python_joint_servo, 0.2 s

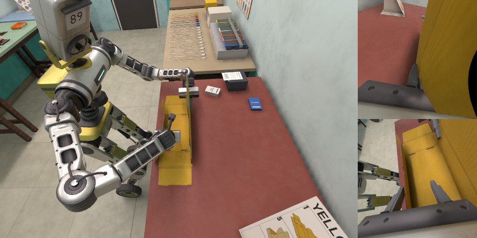R joints 83 61 -98 109 -60 53 -57, 391 -137 68, -8 67 -74, 100 2 -9, 65. L joints 34 21 -28 84 -93 75 -65, 491 28 55, 4 -88 -48, -100 -2 -5, 3. Torso joints 380. Base. Camera 504 -599 731, -8 64 -77, 100 4 -7
right.servo_j([1.442, 1.068, -1.719, 1.902, -1.040, 0.923, -1.001])
right.gripper.move(0.065)
left.servo_j([0.597, 0.362, -0.491, 1.469, -1.624, 1.313, -1.138])
left.gripper.move(0.003)
torso.move(0.380)
base.move(0.000, 0.000, 0.000)

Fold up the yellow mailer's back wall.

right.servo_j([1.497, 1.206, -1.700, 2.104, -1.103, 0.902, -0.922])
left.servo_j([0.597, 0.361, -0.491, 1.466, -1.623, 1.313, -1.142])
left.gripper.move(0.000)
